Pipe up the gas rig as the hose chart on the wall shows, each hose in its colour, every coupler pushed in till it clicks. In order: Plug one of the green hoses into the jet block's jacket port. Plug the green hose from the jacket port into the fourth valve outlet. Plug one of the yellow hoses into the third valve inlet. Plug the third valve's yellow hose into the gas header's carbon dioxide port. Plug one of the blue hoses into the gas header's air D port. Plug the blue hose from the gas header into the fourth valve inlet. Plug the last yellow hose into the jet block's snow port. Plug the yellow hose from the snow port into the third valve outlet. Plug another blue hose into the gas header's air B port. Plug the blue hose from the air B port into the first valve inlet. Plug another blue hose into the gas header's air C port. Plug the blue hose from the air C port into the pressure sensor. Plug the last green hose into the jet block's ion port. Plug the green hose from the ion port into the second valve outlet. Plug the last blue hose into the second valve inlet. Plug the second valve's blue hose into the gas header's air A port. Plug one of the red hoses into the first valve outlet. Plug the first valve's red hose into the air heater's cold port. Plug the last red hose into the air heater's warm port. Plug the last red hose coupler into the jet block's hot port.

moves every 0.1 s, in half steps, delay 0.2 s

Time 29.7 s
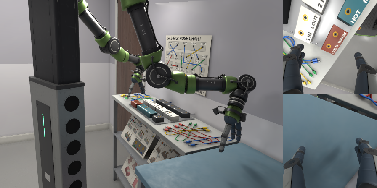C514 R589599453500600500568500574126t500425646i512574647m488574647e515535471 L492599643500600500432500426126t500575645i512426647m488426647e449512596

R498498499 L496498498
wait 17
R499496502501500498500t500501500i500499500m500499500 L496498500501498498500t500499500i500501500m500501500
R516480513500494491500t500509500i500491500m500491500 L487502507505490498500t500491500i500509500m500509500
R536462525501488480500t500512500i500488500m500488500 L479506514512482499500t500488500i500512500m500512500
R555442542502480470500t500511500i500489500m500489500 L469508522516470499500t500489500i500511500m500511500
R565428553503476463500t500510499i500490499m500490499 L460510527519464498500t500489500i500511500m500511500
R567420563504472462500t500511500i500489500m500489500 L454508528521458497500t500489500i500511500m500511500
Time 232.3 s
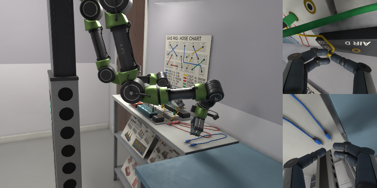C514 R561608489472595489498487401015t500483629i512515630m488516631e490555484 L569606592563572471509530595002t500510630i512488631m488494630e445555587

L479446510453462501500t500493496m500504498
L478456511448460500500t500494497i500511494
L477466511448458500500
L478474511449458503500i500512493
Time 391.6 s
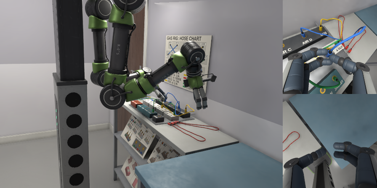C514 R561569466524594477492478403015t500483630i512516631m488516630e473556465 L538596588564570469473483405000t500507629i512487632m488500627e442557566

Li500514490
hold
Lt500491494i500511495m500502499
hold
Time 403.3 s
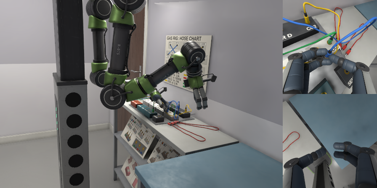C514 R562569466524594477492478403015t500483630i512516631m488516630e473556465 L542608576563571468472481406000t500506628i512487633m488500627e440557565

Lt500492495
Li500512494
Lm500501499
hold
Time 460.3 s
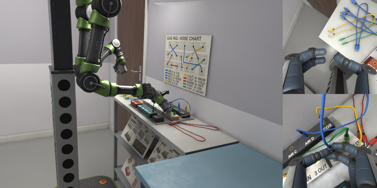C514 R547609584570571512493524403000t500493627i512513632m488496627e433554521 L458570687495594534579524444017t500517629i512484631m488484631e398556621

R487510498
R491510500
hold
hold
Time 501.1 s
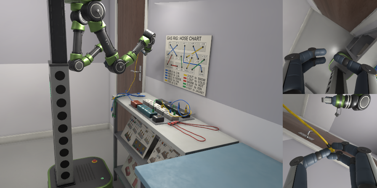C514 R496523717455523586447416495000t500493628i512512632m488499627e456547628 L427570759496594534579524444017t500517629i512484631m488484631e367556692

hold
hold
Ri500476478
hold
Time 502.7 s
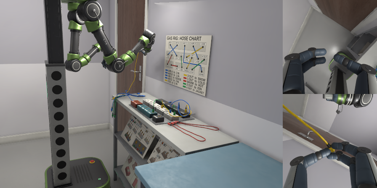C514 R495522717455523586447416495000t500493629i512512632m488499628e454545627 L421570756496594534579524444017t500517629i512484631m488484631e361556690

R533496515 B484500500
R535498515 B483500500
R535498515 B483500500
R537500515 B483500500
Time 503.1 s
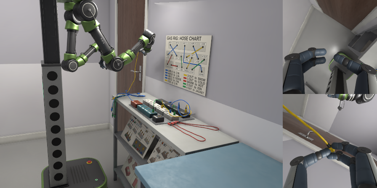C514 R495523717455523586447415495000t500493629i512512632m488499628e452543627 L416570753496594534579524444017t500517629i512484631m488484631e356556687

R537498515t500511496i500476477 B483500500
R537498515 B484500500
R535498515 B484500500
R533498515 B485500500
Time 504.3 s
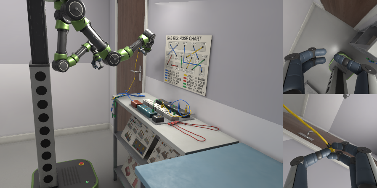C514 R495523717455523586447415495000t500493629i512512632m488499628e447534625 L400570746496594534579524444017t500517629i512484631m488484631e340556680

hold
hold
hold
hold
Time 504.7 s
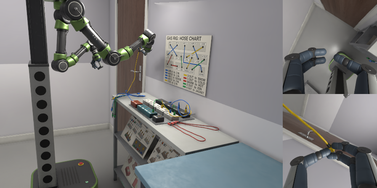C514 R496523717455523586447416495000t500493629i512512632m488499628e447533625 L400570746496594534579524444017t500517629i512484631m488484631e340556680

Rt500510496m500493494
Rt500508498i500478481m500496496
Rt500505499i500482486m500498498
Rt500504499i500484489m500500499
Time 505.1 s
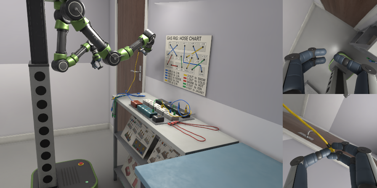C514 R496522717455523586447416495000t500493629i512512632m488499628e447533625 L400570746496594534579524444017t500517629i512484631m488484631e340556680

hold
hold
hold
hold
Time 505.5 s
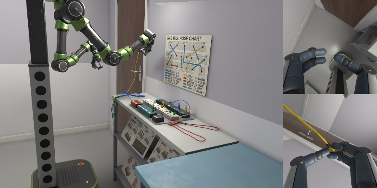C514 R496523717455523586447416495000t500492630i512512632m488500628e447533625 L400570746496594534579524444017t500517629i512484631m488484631e340556680

Lt500503503i500497503m500497503
Lt500516513i500484512m500484512
Lt500538518i500463517m500463517
Lt500550513i500450513m500450513
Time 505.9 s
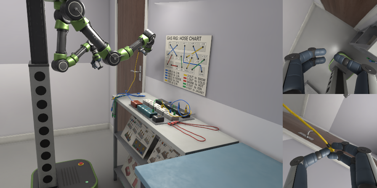C514 R496522717455523586447416495000t500492630i512512632m488500628e447533625 L400570746496594534579524444020t500519631i512482632m488482632e340556680

Li500462505m500462505
Li500479499m500479499
Lt500510498i500489498m500489498
hold
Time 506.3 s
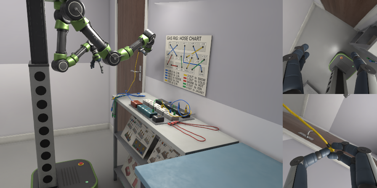C514 R496523717455523586447416495000t500492630i512512632m488500628e447533625 L400570746496594534579524444117t500568647i512434648m488434648e340556680

Li500496499
hold
hold
hold
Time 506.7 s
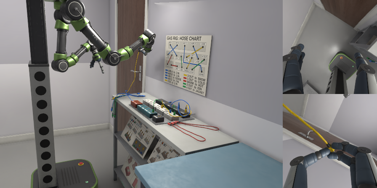C514 R496523717455523586447416495000t500492630i512512632m488500628e447533625 L400570746496594534579524444126t500575646i512426647m488426647e340556680

hold
hold
L514506485498512495500t500494500i500506500m500506500
L535514471497524487500t500488500i500512500m500512500
L558524453495538479500i500511500
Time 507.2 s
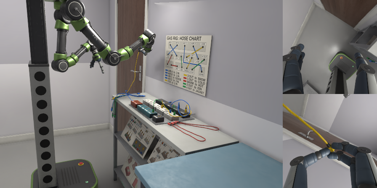C514 R496522717455523586447416495000t500492630i512512632m488500628e447533625 L400570746496594534579524444126t500575646i512426647m488426647e340556680

L574532443496548473500t500490499i500511499m500510499
L583536434493554470500t500490499i500511499m500510499
L586538432492556467500t500489500i500511500m500511500
L585534426491554464500t500489500i500505500m500510500
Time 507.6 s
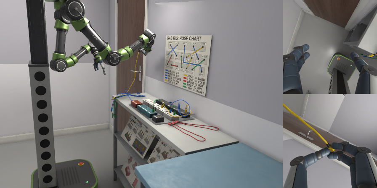C514 R496522717455523586447416495000t500492630i512512632m488500628e447533625 L410574739513594531567515428104t500561646i512441647m488440647e337556678

L584534424490550461500t500495500i500506500m500505500
L581532420489548461500t500499500i500501500m500501500
L579532419488546458500t500491500i500510500m500507500
L575528415486542457500t500498500i500502500m500502500
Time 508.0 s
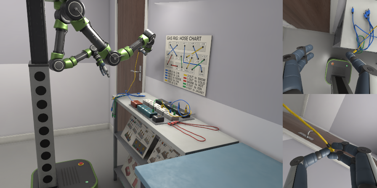C514 R496523717455523586447416495000t500492630i512512632m488500628e447533625 L427580725541589517541499409084t500551646i512450646m488450647e333555677

L569524409485538454500t500490500i500508500m500508500
L563522402483534453500t500503500i500498500m500499500
L560522400483530451500
L554522398482526448500
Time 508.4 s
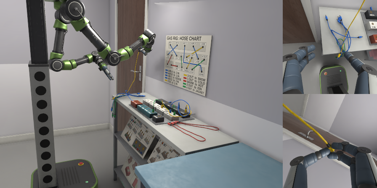C514 R496523717455523586447416495000t500492630i512512632m488500628e447533625 L439585711564577499518484403072t500544646i512456647m488455647e331555678

L544524397479520444500
L515534404477512443500
L484548418475502443500
L451566441478490446500
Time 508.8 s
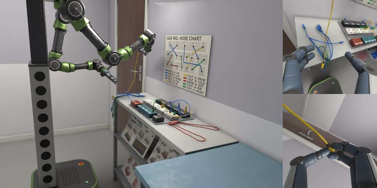C514 R496522717455523586447416495000t500492630i512512632m488500628e447533625 L447588696580558484500473404079t500549646i512453647m488453647e328554679

L433580459482478455500
L430590475490470468500
L432598483497466483500
L430598491505468494500
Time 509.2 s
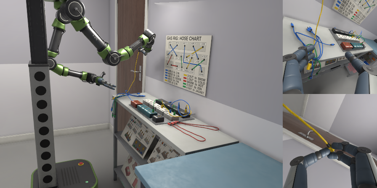C514 R496522717455523586447416495000t500492630i512512632m488500628e447533625 L441598686594531484496462408079t500549646i512453647m488453647e320551676

L429596498510470503500
L441596497515472510500
L463594493520474514500
L492582489519480516500
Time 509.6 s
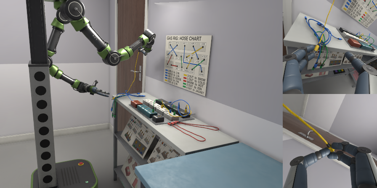C514 R496523717455523586447416495000t500492630i512512632m488500628e447533625 L429615685596527504514465407079t500549646i512453647m488453647e312549678

L514564489515486514500
L519538494
hold
hold
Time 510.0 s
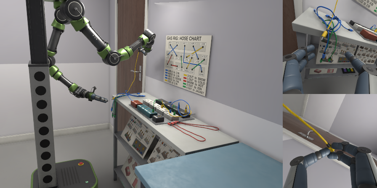C514 R496522717455524586447416495000t500492630i512512632m488500628e447533625 L429627684593533515524474407080t500549646i512453647m488453647e313550688

L500500496
hold
hold
hold
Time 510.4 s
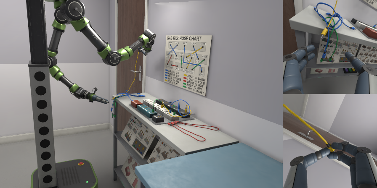C514 R496522717455523586447416495000t500492630i512512632m488500628e447533625 L430628684593534516525475406080t500549646i512453647m488453647e314551691

hold
hold
hold
hold
hold
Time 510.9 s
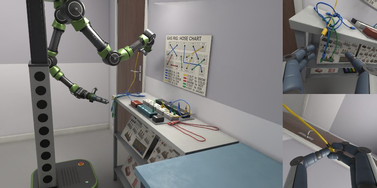C514 R496522717455523586447416495000t500492630i512512632m488500628e447533625 L430628684593534516525475406080t500549646i512453647m488453647e315551691

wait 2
Li500499500m500499500
Lt500505501i500494501m500494501
Lt500514502i500485502m500485502
Lt500519501i500478501m500479501
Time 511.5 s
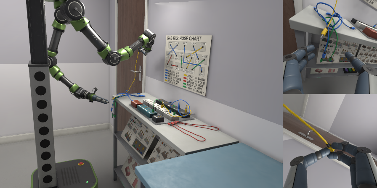C514 R496523717455523586447416495000t500492630i512512632m488500628e447533625 L430628684593534516525475406080t500549646i512452647m488452647e314551691

Lt500518500m500480499
Lt500514498i500488498m500487498
hold
hold
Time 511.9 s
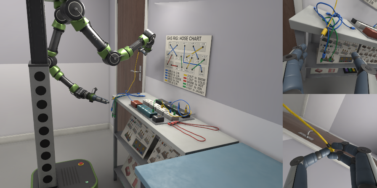C514 R496522717455523586447416495000t500492630i512512632m488500628e447533625 L430628684593534516525475406126t500572647i512429648m488428647e314551691

hold
Li500499500
Lt500495500i500505500m500505500
L505504498502498501500t500488500i500512500m500512500
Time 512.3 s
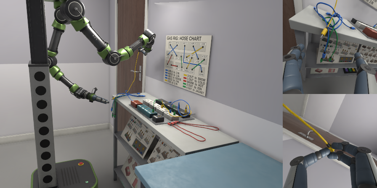C514 R496522717455523586447416495000t500492630i512512632m488500628e447533625 L430628684593534516525475406126t500575646i512427647m488426647e314551691

L512508499i500512500m500512500
L517510497504498502500t500489499i500511499m500511499
L519510498504498502500t500489500i500511500m500511500
L519510498504496502500t500489500i500512500m500511500
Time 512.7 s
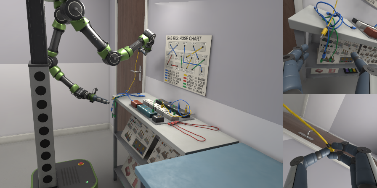C514 R496522717455523586447416495000t500492630i512512632m488500628e447533625 L432629684592535517526476407106t500563646i512440647m488439647e316551692

L519512498t500492500i500504500m500505500
L517512497501496503500t500489500i500508500m500508500
L517512497501496503500t500497500i500504500m500503500
L519510498503496504500t500497500i500502500
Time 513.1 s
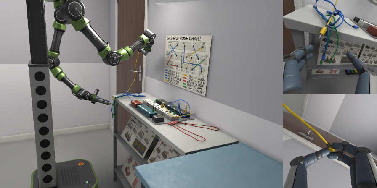C514 R496522717455523586447416495000t500492630i512512632m488500628e447533625 L435631684592535519528478407087t500552646i512449647m488448647e319552693

L519510498t500482498i500514499m500514499
L519510498504496502500t500499500i500501500m500501500
L519512498m500499500
L519512498501496503500m500495500
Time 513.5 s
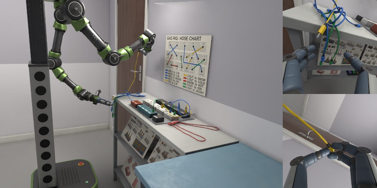C514 R496522717455523586447416495000t500492630i512512632m488500628e447533625 L438633684591536522530479407064t500539645i512459646m488458646e323554693

L518512500
L520510501501498503500t500502500
L523510503
L524510506
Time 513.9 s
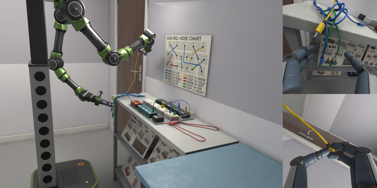C514 R496523717455523586447416495000t500492630i512512632m488500628e447533625 L441635684590537523532480407077t500547646i512454647m488453647e326554694

L524510506
L524510506
L524510506
L527510505
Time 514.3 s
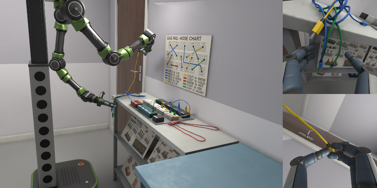C514 R496523717455523586447416495000t500492630i512512632m488500628e447533625 L445637685590538524533481407078t500548646i512454647m488453647e332556692

L524510506
L522508505
L516506504
L511504501
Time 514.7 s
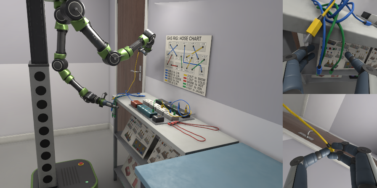C514 R496522717455523586447416495000t500492630i512512632m488500628e447533625 L449639686590537524533481407078t500548646i512454647m488453647e336556692

hold
hold
hold
Lt500496498i500505497m500505497
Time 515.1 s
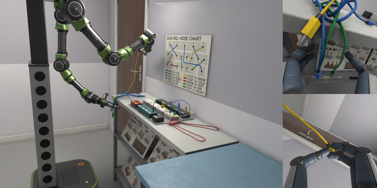C514 R496523717455523586447416495000t500492630i512512632m488500628e447533625 L451639687590538524533481407078t500548646i512454647m488453647e339557691

hold
Lt500495496i500506494m500507494
Lt500494493i500505493m500505493
Lt500495493i500504493m500505493
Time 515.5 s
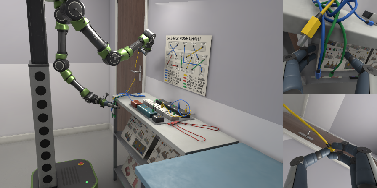C514 R496523717455523586447416495000t500492630i512512632m488500628e447533625 L451639687590538524533481407069t500544644i512458644m488458644e339557691

Lt500495493i500504493m500504493
Lt500495493i500504493m500504493
Lt500495493i500505494m500504494
Lt500495494i500505496m500505496
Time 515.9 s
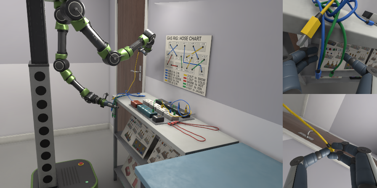C514 R496523717455523586447416495000t500492630i512512632m488500628e447533625 L451639687590538524533481407056t500538636i512465636m488465635e339557691

Lt500495497i500505499m500505499
Lt500495499i500504500m500504500
Lt500495500i500505500m500505500
Lt500495500i500505500m500505500
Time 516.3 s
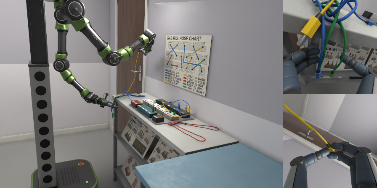C514 R496522717455523586447416495000t500492630i512512632m488500628e447533625 L451639687590538524533481407043t500531630i512471631m488471631e339557691

Lt500495500i500505500m500505500
Lt500495500i500505500m500505500
Lt500495500i500505500m500505500
Lt500495500i500505500m500505500
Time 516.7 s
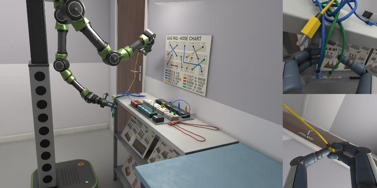C514 R496522717455523586447416495000t500492630i512512632m488500628e447533625 L451639687590538524533481407031t500525630i512476631m488476631e339557691

Lt500495500i500505500m500505500
Lt500495500i500505500m500505500
Lt500495500i500505500m500505500
Lt500495500i500505500m500505500
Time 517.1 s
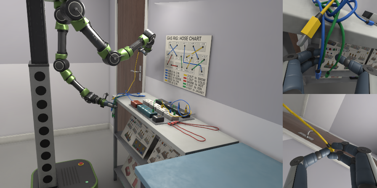C514 R496522717455523586447416495000t500492630i512512632m488500628e447533625 L451639687590538524533481407021t500520630i512481631m488481631e339557691

Lt500495500i500505500m500505500
Lt500495500i500505500m500505500
Lt500495500i500505500m500505500
Lt500495500i500505500m500505500
